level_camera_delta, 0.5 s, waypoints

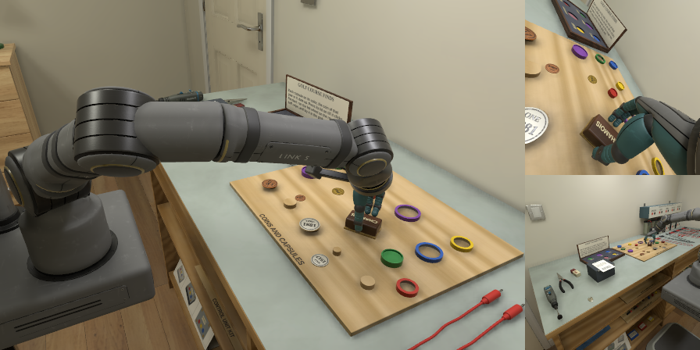R 184 422 576, 0 100 0, 54 0 84, 46, tips 13 10 105, 17 68 105, 4 68 105. Base. Camera 456, 0 50 87, 100 0 0

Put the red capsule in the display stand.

R500420500500500500501t499499500m500499500 B500500500
